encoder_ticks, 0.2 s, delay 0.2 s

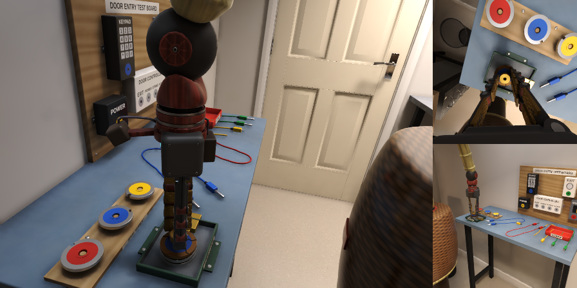R joints -20 15 41 103 1 20 165, 457 158 57, 0 0 -100, 57 -82 0, 31. Torso joints 324. Camera 286 455 372, 33 -84 -43, -91 -40 7
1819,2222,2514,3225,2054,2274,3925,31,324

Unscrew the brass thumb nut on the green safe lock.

1820,2221,2514,3226,2055,2275,3949,0,324
